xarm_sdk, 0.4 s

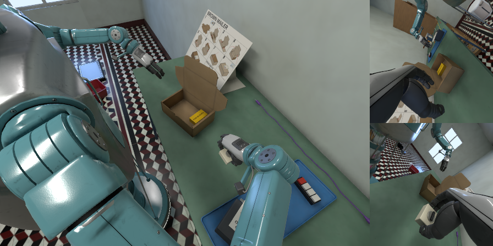R 399 -298 926, 16 11 -98, 16 98 14, 44, tips 15 17 124, 22 76 125, 4 76 125. L 436 211 947, 42 -15 -90, -8 98 -20, 55, tips 15 -12 124, 21 -82 125, 4 -82 125. Base. Camera 121 -430 1467, 36 49 -79, 78 -62 -2
right.set_servo_cartesian([399.1, -297.8, 926.3, 172.1, 7.7, 169.7])
right.set_gripper_position(386)
right.move_thumb(14.9, 17.4, 124.1)
right.move_index(21.6, 75.8, 125.2)
right.move_middle(3.7, 76.1, 125.0)
left.set_servo_cartesian([435.8, 210.6, 947.0, -167.3, 23.3, -170.3])
left.set_gripper_position(484)
left.move_thumb(14.7, -12.0, 123.9)
left.move_index(21.3, -81.8, 125.2)
left.move_middle(4.1, -81.6, 125.4)
base.move(0.0, 0.0, 0.0)

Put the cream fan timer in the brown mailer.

right.set_servo_cartesian([420.5, -201.4, 917.7, 169.4, 9.2, 175.6])
right.set_gripper_position(258)
right.move_thumb(15.5, 27.3, 122.7)
right.move_index(21.1, 69.6, 124.3)
right.move_middle(3.7, 72.5, 124.1)
left.set_servo_cartesian([436.0, 210.6, 946.8, -167.2, 23.3, -170.3])
left.set_gripper_position(486)
left.move_thumb(14.7, -11.8, 123.9)
left.move_index(21.2, -82.2, 125.1)
left.move_middle(4.1, -82.1, 125.4)
base.move(-0.1, 0.1, 0.0)
